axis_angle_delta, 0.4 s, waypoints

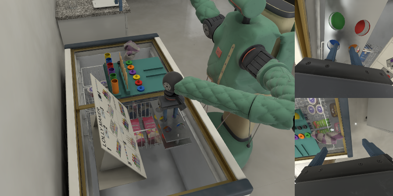R 632 -554 274, 0 0 -100, 0 -100 0, 110. L 606 292 56, 0 0 -100, 100 -7 0, 38. Base. Camera 967 1026 906, -24 -70 -67, -95 32 0

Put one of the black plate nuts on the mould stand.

right position: 0.0 0.0 0.0
left position: 1.1 -6.0 5.1; rotation: 0.00 0.00 -1.00 7.7
base: 0.0 0.0 0.0
